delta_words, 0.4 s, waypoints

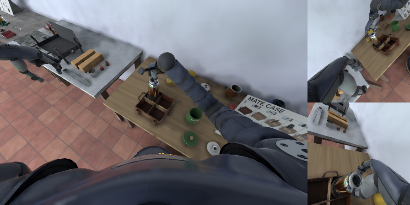R -2 466 433, 0 100 1, -37 -1 93, 47, tips 15 14 125, 24 76 126, 6 76 125, -10 43 55, -22 42 51. L -423 302 305, 0 100 0, -71 0 -71, 53, tips 15 -13 125, 24 -80 126, 7 -81 126, -10 -40 66, -22 -39 59. Base. Head -5 60. Camera 704, 0 87 50, 100 0 0

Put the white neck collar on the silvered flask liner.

R down 7 close 15t499513498i499495499m500494499r500500500l500500500 L right 0 open 1t500500500i500500500m500500500r500500500l500500500 B500500500
